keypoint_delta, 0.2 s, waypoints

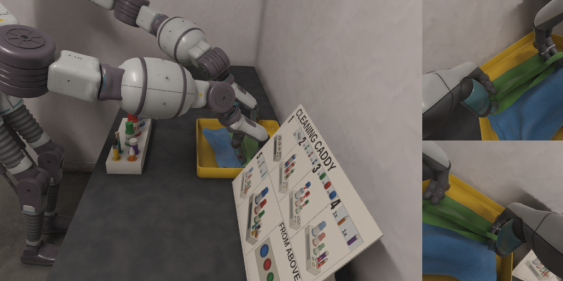R 147 582 808, 0 100 1, 100 0 2, 12, tips 23 44 151, 30 76 153, 6 78 153. L 136 582 1004, -4 100 -1, -100 -4 -3, 23, tips 21 -37 153, 30 -80 154, 6 -80 154. Base. Camera 611, 3 54 84, 100 -6 0

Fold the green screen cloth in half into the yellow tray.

R500503500495500500504500500t499498501i500501501m500500500 L501502501494500500503500500t499501500i500500500m500500500 B500500500
